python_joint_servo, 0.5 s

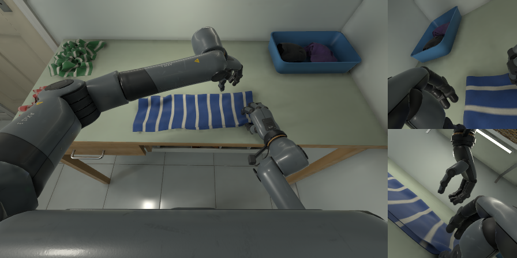R joints -29 25 -21 125 -16 -18 30, 469 -194 829, 57 13 -81, 79 18 58, 30, tips 17 24 124, 26 71 125, 6 70 125, -15 71 121. L joints 62 24 -66 88 52 -56 23, 589 -126 882, 0 0 -100, -61 80 0, 37, tips 17 -20 124, 26 -74 125, 6 -74 125, -15 -74 121. Torso joints 633. Base. Head 0 60. Camera 116 0 1371, 50 0 -87, 0 -100 0
right.servo_j([-0.514, 0.436, -0.365, 2.185, -0.287, -0.321, 0.526])
right.gripper.move(0.030)
right.move_thumb(0.017, 0.024, 0.124)
right.move_index(0.026, 0.071, 0.125)
right.move_middle(0.006, 0.070, 0.125)
right.move_ring(-0.015, 0.071, 0.121)
left.servo_j([1.083, 0.416, -1.150, 1.539, 0.908, -0.985, 0.404])
left.gripper.move(0.037)
left.move_thumb(0.017, -0.020, 0.124)
left.move_index(0.026, -0.074, 0.125)
left.move_middle(0.006, -0.074, 0.125)
left.move_ring(-0.015, -0.074, 0.121)
torso.move(0.633)
base.move(0.000, 0.000, 0.000)
head.move(0.002, 1.051)

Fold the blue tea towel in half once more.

right.servo_j([-0.467, 0.433, -0.366, 2.154, -0.275, -0.335, 0.528])
right.gripper.move(0.033)
right.move_thumb(0.017, 0.022, 0.124)
right.move_index(0.025, 0.071, 0.125)
right.move_middle(0.006, 0.070, 0.124)
right.move_ring(-0.014, 0.071, 0.121)
left.servo_j([1.084, 0.414, -1.150, 1.536, 0.910, -0.985, 0.402])
